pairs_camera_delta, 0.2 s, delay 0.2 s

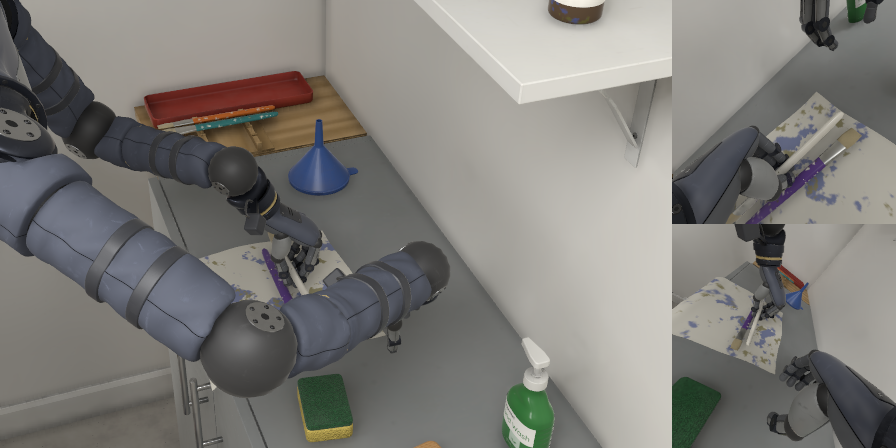R 76 148 1425, -1 79 61, -9 -61 79, 46, tips 15 17 124, 21 78 125, 4 77 125, -12 78 122, -28 80 109. L -68 87 1605, -11 82 56, -97 3 -24, 0, tips 15 -39 124, 21 -52 126, 4 -49 125, -13 -47 121, -28 -49 109. Base. Camera 1067, 1 -80 -60

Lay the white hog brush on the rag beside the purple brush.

R: position x=+0 y=+0 z=+0 grip=+1 thumb thumb_x=+0 thumb_y=+0 thumb_z=+0 index index_x=+0 index_y=+0 index_z=+0 middle middle_x=+0 middle_y=+0 middle_z=+1 ring ring_x=+0 ring_y=+1 ring_z=+0 little little_x=+0 little_y=+0 little_z=+0 | L: position x=-1 y=+10 z=+7 rotation rx=+0.0 ry=+0.0 rz=-0.1 thumb thumb_x=+0 thumb_y=-2 thumb_z=-1 index index_x=+0 index_y=+1 index_z=-1 middle middle_x=+0 middle_y=+0 middle_z=+0 ring ring_x=+0 ring_y=+0 ring_z=+0 little little_x=+0 little_y=+0 little_z=+0 | base forward=+0 left=+0 turn_left=+0.0
